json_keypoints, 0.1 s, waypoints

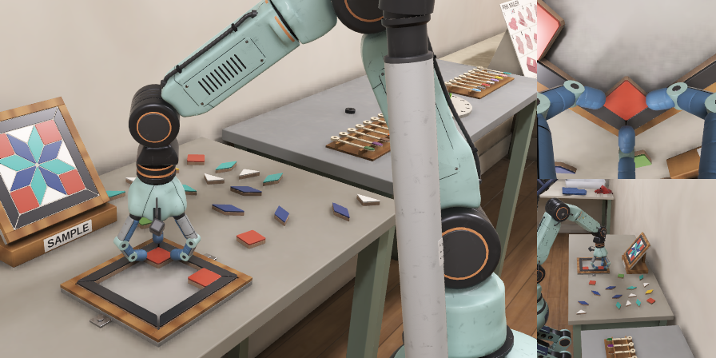R 381 195 19, 9 -10 -99, 96 26 6, 43, tips 0 -31 133, 26 15 132, -24 14 132. Base. Camera -327 894 597, 53 -75 -40, -80 -59 5
{"arm": {"points": [369.8, 206.1, 138.2, 350.6, 186.3, 17.3, 411.2, 202.8, 21.3], "thumb": [0.0, -31.2, 132.9], "index": [25.6, 14.8, 132.3], "middle": [-23.7, 14.0, 131.9]}, "base": [0.0, 0.0, 0.000]}

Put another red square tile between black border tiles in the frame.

{"arm": {"points": [369.2, 207.1, 140.0, 349.1, 187.1, 19.0, 411.3, 204.0, 23.1], "thumb": [0.0, -29.4, 132.1], "index": [26.6, 14.8, 133.2], "middle": [-26.7, 15.0, 132.9]}, "base": [0.6, -0.2, 0.000]}
